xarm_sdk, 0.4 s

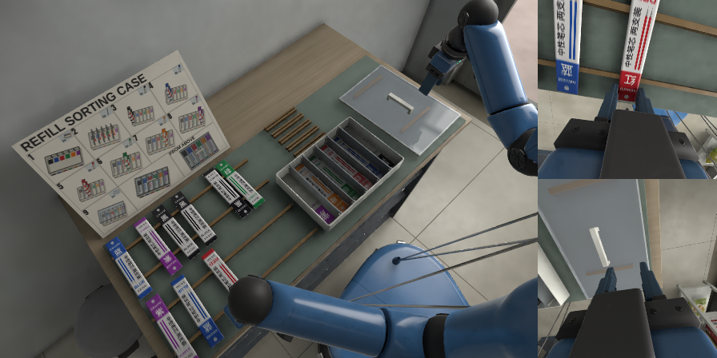R 376 -402 108, 10 -1 -99, -15 -99 0, 44. L 388 354 34, 17 -2 -99, -13 -99 0, 33. Base. Camera 246 395 830, 35 -34 -87, -76 -65 -5
right.set_servo_cartesian([375.9, -401.7, 108.2, -180.0, -5.8, -8.8])
right.set_gripper_position(398)
left.set_servo_cartesian([388.2, 353.9, 33.6, -179.9, -9.9, -7.7])
left.set_gripper_position(298)
base.move(0.0, 0.0, 0.0)

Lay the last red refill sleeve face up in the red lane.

right.set_servo_cartesian([375.9, -401.8, 108.1, -179.8, -5.9, -9.0])
left.set_servo_cartesian([387.5, 349.8, 54.4, -179.8, -10.0, -7.7])
left.set_gripper_position(209)
